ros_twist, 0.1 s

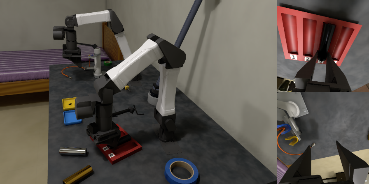R 397 -298 126, 4 -2 -100, 1 100 -2, 75. L 289 326 30, 4 2 -100, -38 92 0, 27. Camera 385 956 591, -25 -85 -47, -97 25 6

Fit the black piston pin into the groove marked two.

right_twist: {linear: {x: 0.000, y: 0.000, z: 0.000}, angular: {x: 0.00, y: 0.00, z: 0.00}}
right_gripper: {position: 0.075}
left_twist: {linear: {x: -0.007, y: 0.000, z: 0.006}, angular: {x: 0.00, y: 0.04, z: -0.03}}
left_gripper: {position: 0.017}
